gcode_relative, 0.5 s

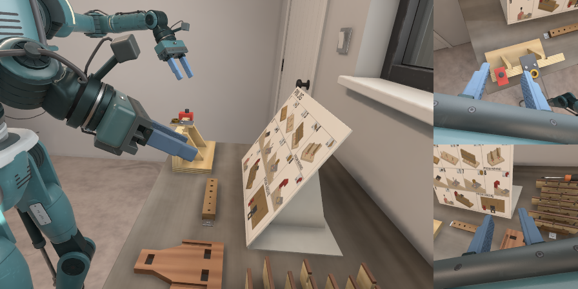R 478 -270 1084, 81 29 -51, 34 -94 1, 39. L 444 328 1106, 49 -31 -82, -56 -83 -2, 50. Base. Camera 504 -651 1240, 6 93 -37, 100 -5 5

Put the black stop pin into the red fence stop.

M2
